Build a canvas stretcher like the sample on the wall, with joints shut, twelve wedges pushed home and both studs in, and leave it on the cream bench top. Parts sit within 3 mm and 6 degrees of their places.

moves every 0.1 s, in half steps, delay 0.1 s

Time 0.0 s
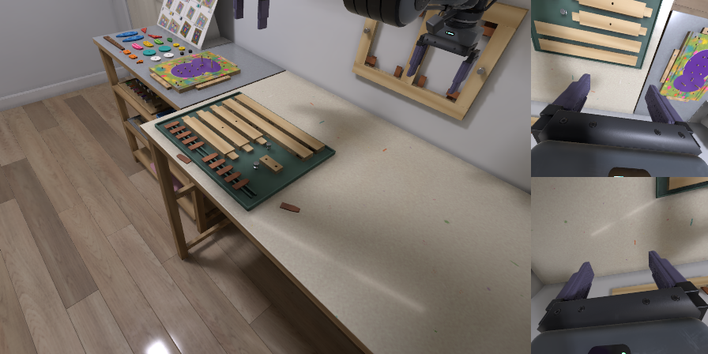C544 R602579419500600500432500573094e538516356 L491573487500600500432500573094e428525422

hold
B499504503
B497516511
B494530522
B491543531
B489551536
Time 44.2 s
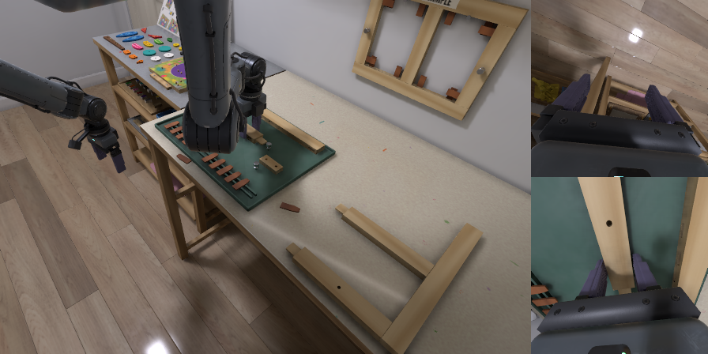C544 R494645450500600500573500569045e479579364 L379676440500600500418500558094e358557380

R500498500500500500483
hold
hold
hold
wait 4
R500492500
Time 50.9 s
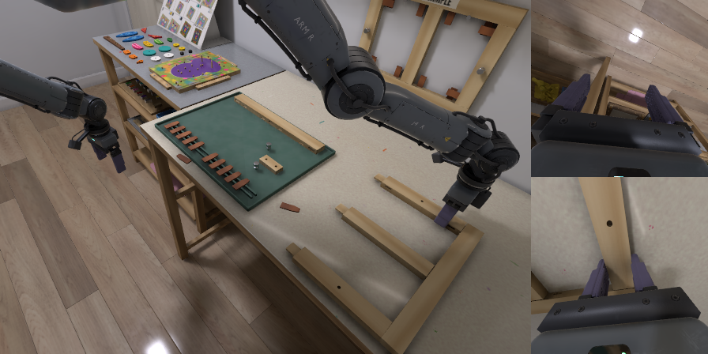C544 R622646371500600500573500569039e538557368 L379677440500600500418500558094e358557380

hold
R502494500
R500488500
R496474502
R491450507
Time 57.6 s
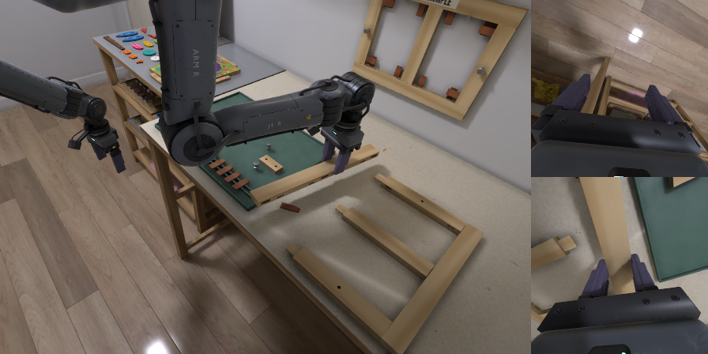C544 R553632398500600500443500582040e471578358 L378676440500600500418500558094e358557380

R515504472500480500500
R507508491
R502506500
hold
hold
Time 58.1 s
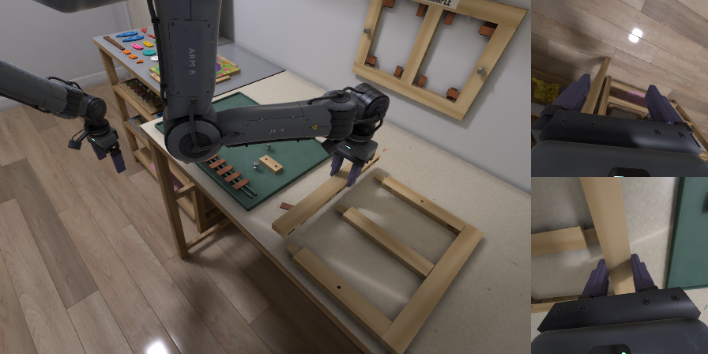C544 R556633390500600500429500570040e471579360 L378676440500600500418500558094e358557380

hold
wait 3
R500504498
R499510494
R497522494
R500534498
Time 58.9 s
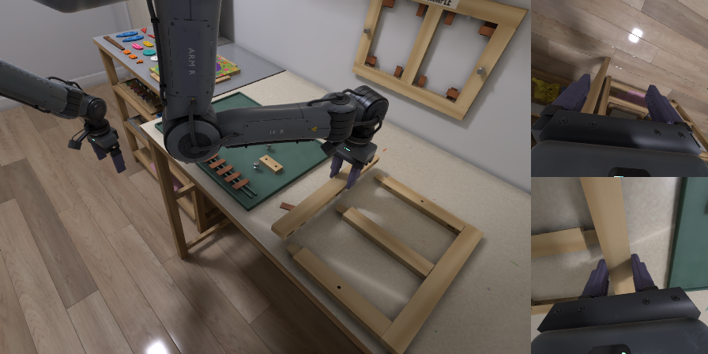C544 R556635389500600500429500571040e471579360 L378676440500600500418500558094e358557380

R500540500
R500538502
R500526500
R502512500
R504504498
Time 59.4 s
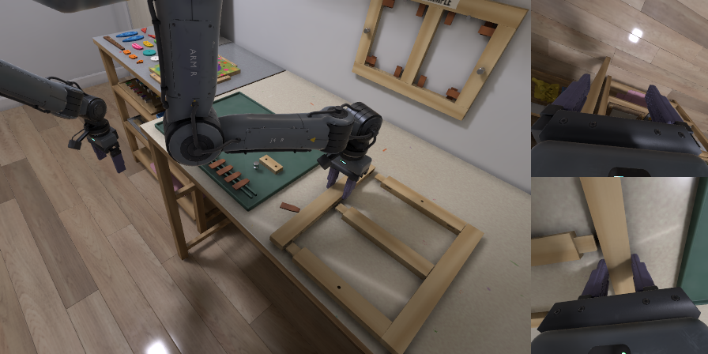C544 R556644389500600500429500571040e472579358 L378676440500600500418500558094e358557380

R505500493
R507500491
R509500493
R511500493
R513500488
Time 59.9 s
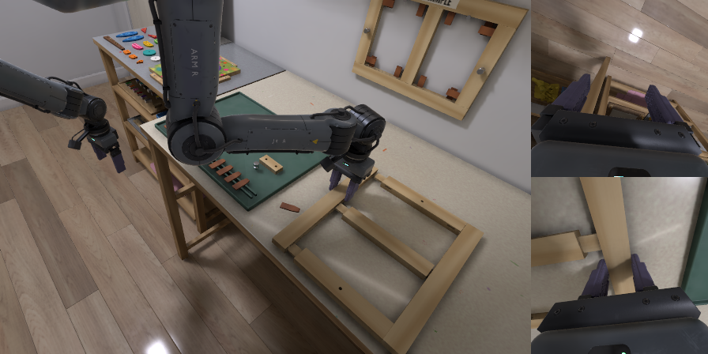C544 R558644388500600500430500571040e473579359 L378676440500600500418500558094e358557380

R511500489
R511500491
R513500488500500500500
R514500486500502500500
R514500486500504500500
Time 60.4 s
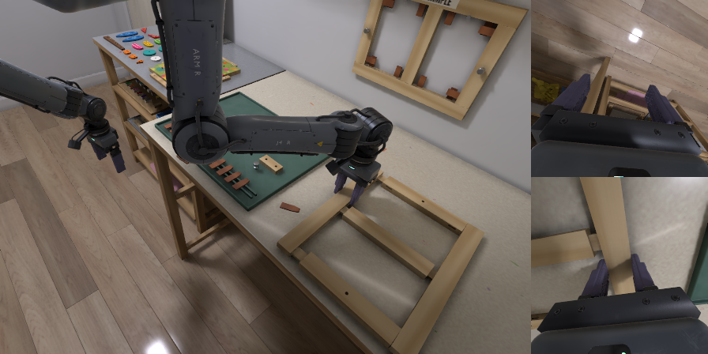C544 R561644385500600500430500572040e475579360 L378676440500600500418500558094e358557380

R515500488
R513500490498500500500
R509500493498500500500
R505500495
R504500498
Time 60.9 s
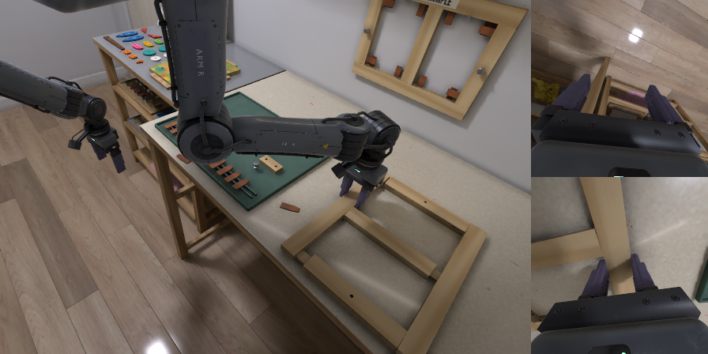C544 R564644382500600500432500573040e477579360 L378676440500600500418500558094e358557380

hold
R502500498
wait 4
R498500502
R495500507
R491500509
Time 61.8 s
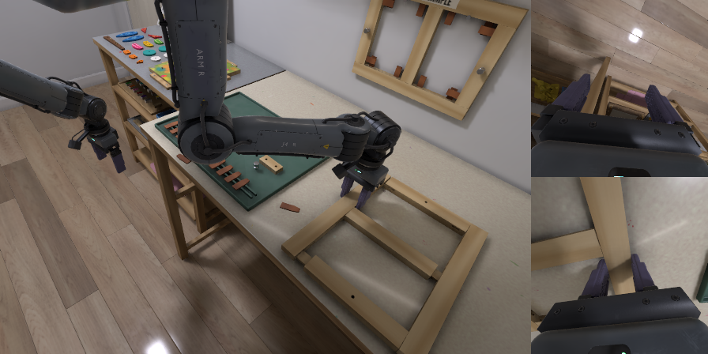C544 R564644382500600500432500573040e477579360 L379676440500600500418500558094e358557380

R489500509
hold
hold
hold
hold
R500494500
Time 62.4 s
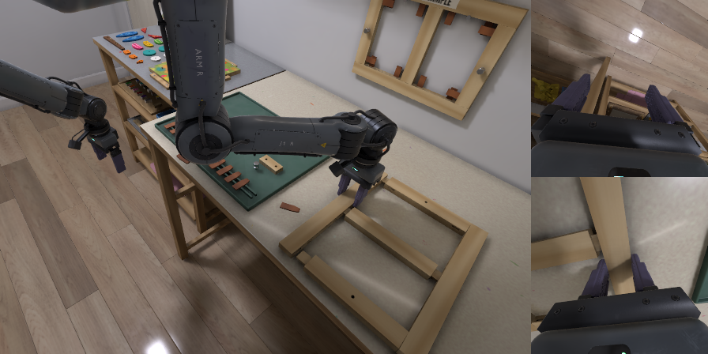C544 R563644383500600500432500573040e476579360 L378676440500600500418500558094e358557380

R500484500
R496462500500498500500
R490446499500494500500
R478450499500488500500
R470462502500484498500
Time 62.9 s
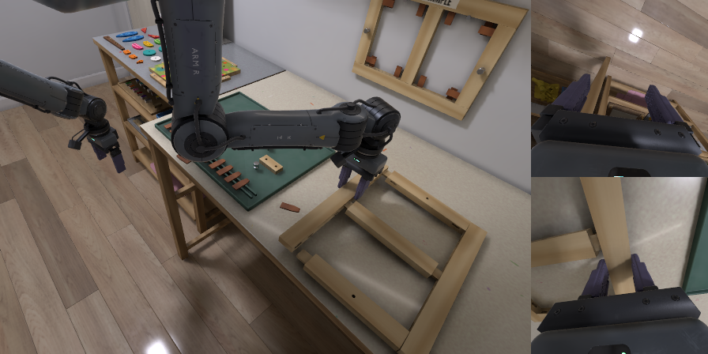C544 R561636383499600500429499571040e474579361 L378676440500600500418500558094e358557380

R478478501498488498500
R494496497
hold
R504498498496500497500
hold
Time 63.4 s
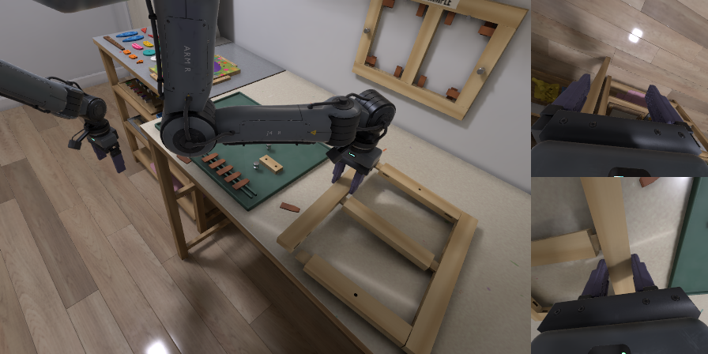C544 R557633384498600501425498566040e469578364 L378676440500600500418500558094e358557380

R502498498495500495500
hold
R504496498496500497500
R504496500496500497500
hold
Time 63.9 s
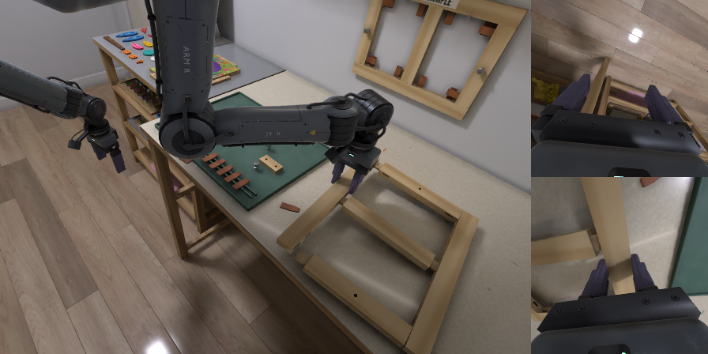C544 R556633384499600500425499566040e469578362 L378676440500600500418500557094e358557380

R502496498
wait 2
R502496498496500497500
R502498498
R504500498
R504504498
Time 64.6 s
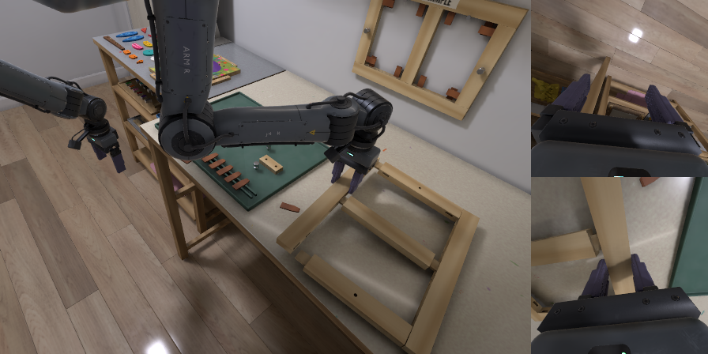C544 R556633384500600500425500566040e469578361 L378676440500600500418500558094e358557380

R502510498
R500518498
R500522498
R502522498
R502524500
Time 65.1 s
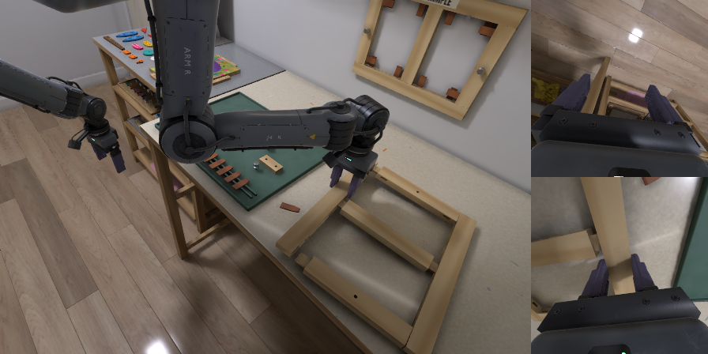C544 R556638384500600499425501566040e470578359 L378676440500600500418500557094e358557380

R500522500
R498522500502500500500
R498516500
R500508502
R502504502502500500500
